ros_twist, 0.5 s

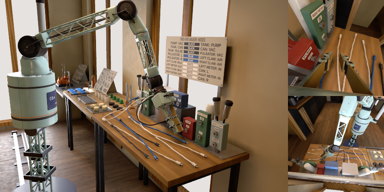R 982 -74 96, 48 -41 -77, -65 -76 0, 31. Base. Camera 947 -1480 639, -12 96 -24, 99 13 2

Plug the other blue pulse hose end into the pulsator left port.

twist: {linear: {x: 0.033, y: 0.018, z: -0.043}, angular: {x: -0.07, y: -0.07, z: 0.04}}
gripper: {position: 0.028}
cmd_vel: {linear: {x: 0.000, y: 0.000}, angular: {z: 0.000}}
